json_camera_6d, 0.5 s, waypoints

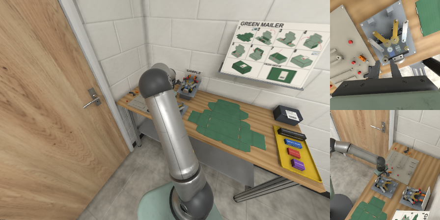R 23 -53 817, -2 69 72, 66 55 -51, 28. Base. Head -21 44. Camera 627, 0 -72 -69
{"arm": {"position": [0.023, -0.053, 0.817], "rotation": [0.753, -0.466, 0.465, 0.658, 0.550, -0.514], "gripper": 0.028}, "base": [0.000, 0.000, 0.000], "head": [-0.365, 0.766]}

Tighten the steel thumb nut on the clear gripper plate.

{"arm": {"position": [0.024, -0.046, 0.824], "rotation": [0.490, -0.604, 0.628, 0.872, 0.339, -0.354], "gripper": 0.028}, "base": [0.000, 0.000, 0.000], "head": [-0.362, 0.765]}
